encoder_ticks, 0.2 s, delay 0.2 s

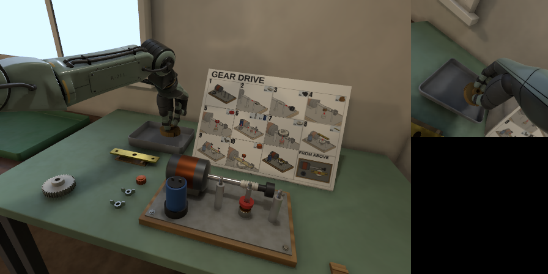R joints 40 37 59 16 -63 -27, 679 -409 85, -1 0 -100, 97 -26 -1, 18, tips 20 38 148, 31 75 150, 8 75 150, -13 51 68. Torso joints 720. Camera -3 -504 410, 88 -4 -47, -1 -100 7
2500,2473,2721,2231,1326,1735,18,20,38,148,31,75,150,8,75,150,-13,51,68,720

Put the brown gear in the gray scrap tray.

2497,2475,2683,2235,1365,1727,3,21,52,144,30,69,148,8,69,147,-13,50,68,720
